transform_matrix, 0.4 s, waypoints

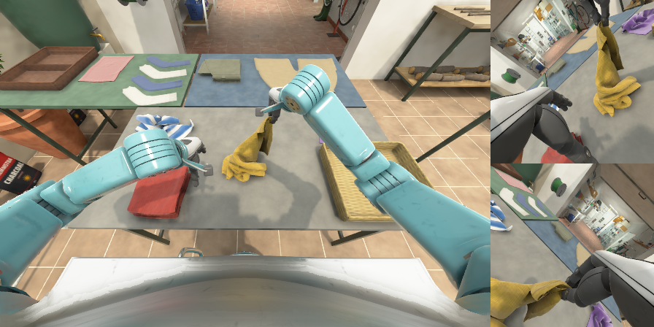R 541 -91 1070, 15 1 -99, 99 8 15, 0, tips 15 36 125, 22 49 125, 4 50 126. L 385 141 1018, 0 0 -100, -100 0 0, 96, tips 15 12 123, 21 -106 124, 4 -106 125. Base. Head 0 56. Camera 114 0 1432, 56 0 -83, 0 -100 0
right matrix: -0.078 0.985 0.152 0.541 0.997 0.078 0.009 -0.091 -0.003 0.152 -0.988 1.070; gripper: 0.000; thumb: 0.015 0.036 0.125; index: 0.022 0.049 0.125; middle: 0.004 0.050 0.126
left matrix: 0.000 -1.000 0.000 0.385 -1.000 0.000 0.000 0.141 0.000 0.000 -1.000 1.018; gripper: 0.096; thumb: 0.015 0.012 0.123; index: 0.021 -0.106 0.124; middle: 0.004 -0.106 0.125
base: 0.000 0.000 0.000
head: 0.001 0.979

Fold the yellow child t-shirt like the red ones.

right matrix: -0.135 0.957 0.255 0.541 0.991 0.129 0.041 -0.081 0.007 0.259 -0.966 1.140; thumb: 0.020 0.077 0.104; index: 0.017 0.022 0.110; middle: 0.005 0.036 0.118
left matrix: 0.001 -1.000 0.000 0.385 -1.000 -0.001 0.000 0.141 0.000 0.000 -1.000 1.017
head: 0.003 0.977
